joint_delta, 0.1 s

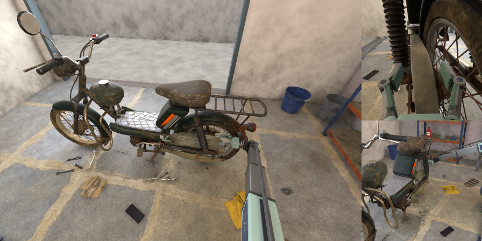R joints 21 63 251 251 87 -96 63, 912 -85 418, 25 97 0, 97 -25 0, 70. Torso joints 360. Base. Head 3 41. Camera 39 174 1358, 75 4 -66, 5 -100 0

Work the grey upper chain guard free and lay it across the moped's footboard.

R482498501501503507498500 B500500500
